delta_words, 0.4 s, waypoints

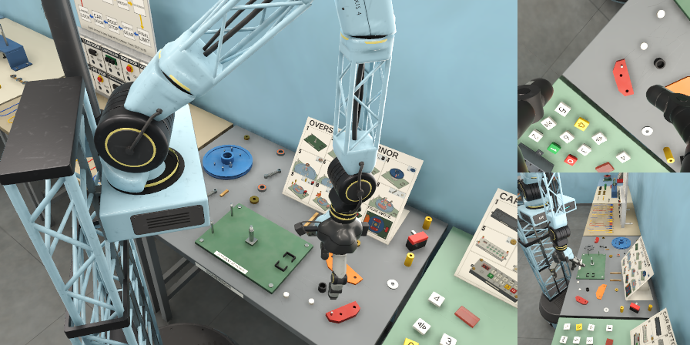R 173 888 658, -7 99 -9, -5 8 100, 95, tips 0 -64 176, 30 121 160, 0 54 178, -30 121 160. Base. Camera 1151, 0 66 75, 100 0 0

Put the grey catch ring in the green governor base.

R left 60 down 40 away 80 tipnear 1 cw 5 close 21t500511500i500501499m500482499r500501499 B500500500
